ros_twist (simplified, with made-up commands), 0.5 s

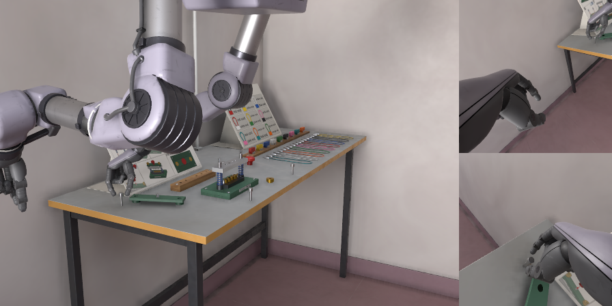R 519 -175 45, -3 8 -100, 94 33 0, 13, tips 15 26 125, 22 66 126, 5 44 74, -11 40 66, -27 38 59. L 353 300 181, -4 -14 -99, -97 26 0, 15, tips 15 -25 124, 22 -67 126, 5 -44 74, -11 -40 66, -27 -38 59. Base. Camera -472 890 496, 48 -85 -23, -87 -50 0

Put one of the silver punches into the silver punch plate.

right_twist: {linear: {x: -0.001, y: 0.000, z: 0.000}, angular: {x: 0.00, y: 0.00, z: 0.00}}
right_gripper: {position: 0.004}
right_thumb: {thumb_x: -0.001, thumb_y: 0.014, thumb_z: 0.001}
right_index: {index_x: -0.001, index_y: -0.010, index_z: 0.000}
right_middle: {middle_x: 0.000, middle_y: 0.000, middle_z: 0.000}
right_ring: {ring_x: 0.000, ring_y: 0.000, ring_z: 0.000}
right_little: {little_x: 0.000, little_y: 0.000, little_z: 0.000}
left_twist: {linear: {x: 0.000, y: 0.000, z: 0.000}, angular: {x: 0.00, y: 0.00, z: 0.00}}
left_gripper: {position: 0.015}
left_thumb: {thumb_x: 0.000, thumb_y: 0.000, thumb_z: 0.000}
left_index: {index_x: 0.000, index_y: 0.000, index_z: 0.000}
left_middle: {middle_x: 0.000, middle_y: 0.000, middle_z: 0.000}
left_ring: {ring_x: 0.000, ring_y: 0.000, ring_z: 0.000}
left_little: {little_x: 0.000, little_y: 0.000, little_z: 0.000}
cmd_vel: {linear: {x: 0.000, y: 0.000}, angular: {z: 0.000}}
